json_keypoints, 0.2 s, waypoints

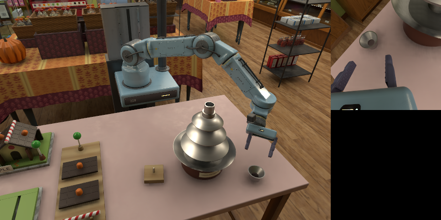R 694 308 62, 58 -58 -57, -70 -71 0, 72. Base. Camera 1188 -168 676, -78 23 -59, 29 96 0
{"arm": {"points": [623.9, 377.8, 131.0, 726.1, 341.1, 62.3, 661.4, 275.7, 62.5]}, "base": [0.0, 0.0, 0.000]}

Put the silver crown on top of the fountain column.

{"arm": {"points": [637.7, 371.6, 138.0, 739.9, 334.8, 69.3, 675.2, 269.5, 69.5]}, "base": [0.0, -0.1, 0.000]}
